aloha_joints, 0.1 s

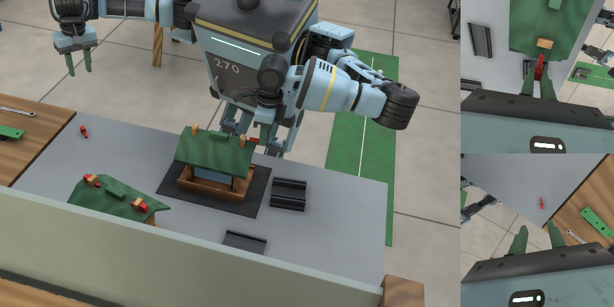R joints 114 60 -64 104 -83 115 -19, 464 -346 242, 0 1 -100, 91 -42 0, 40. L joints 128 55 -86 127 -74 98 -2, 380 230 197, 0 1 -100, -97 -25 0, 13. Torso joints 429. Base. Camera 1330 632 1022, -67 -35 -65, -51 86 6
[2.236, 0.968, -1.500, 2.218, -1.299, 1.713, -0.043, 0.12, 1.987, 1.039, -1.111, 1.810, -1.450, 2.003, -0.337, 0.36, 0.429, 0.000, 0.000, 0.000]

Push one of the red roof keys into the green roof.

[2.227, 0.974, -1.520, 2.229, -1.320, 1.691, -0.043, 0.00, 1.987, 1.039, -1.111, 1.810, -1.450, 2.003, -0.337, 0.36, 0.429, 0.000, 0.000, 0.000]
